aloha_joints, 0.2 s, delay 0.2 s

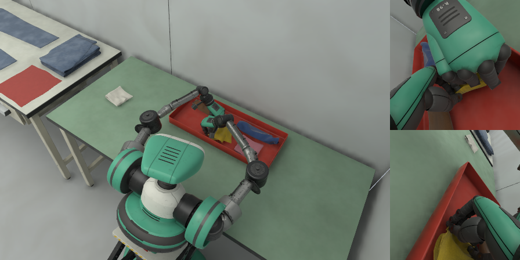R joints 116 14 -93 74 108 -53 -39, 613 111 23, 20 1 -98, -1 100 1, 0, tips 15 44 124, 25 49 125, 6 44 122, -10 43 56, -22 42 51. L joints 107 24 -75 48 112 -80 -70, 697 110 23, 8 -1 -100, 1 100 -1, 0, tips 20 -46 123, 24 -61 124, 6 -52 124, -10 -42 56, -22 -42 51. Torso joints 91. Base. Camera -324 -413 1274, 55 36 -76, 57 -82 3
[1.871, 0.425, -1.308, 0.844, 1.951, -1.395, -1.216, 0.00, 0.020, -0.046, 0.123, 0.024, -0.061, 0.124, 0.006, -0.052, 0.124, -0.010, -0.042, 0.056, -0.022, -0.042, 0.051, 2.025, 0.247, -1.615, 1.287, 1.890, -0.927, -0.680, 0.00, 0.015, 0.044, 0.124, 0.025, 0.049, 0.125, 0.006, 0.044, 0.122, -0.010, 0.043, 0.056, -0.022, 0.042, 0.051, 0.091, 0.000, 0.000, 0.000]

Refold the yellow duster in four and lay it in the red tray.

[1.872, 0.437, -1.308, 0.868, 1.943, -1.384, -1.200, 0.00, 0.020, -0.079, 0.103, 0.021, -0.045, 0.118, 0.005, -0.035, 0.114, -0.010, -0.043, 0.056, -0.022, -0.042, 0.051, 2.049, 0.248, -1.636, 1.292, 1.912, -0.915, -0.680, 0.00, 0.020, 0.079, 0.102, 0.017, 0.030, 0.115, 0.004, 0.031, 0.114, -0.010, 0.043, 0.056, -0.022, 0.042, 0.051, 0.092, 0.000, 0.000, 0.000]
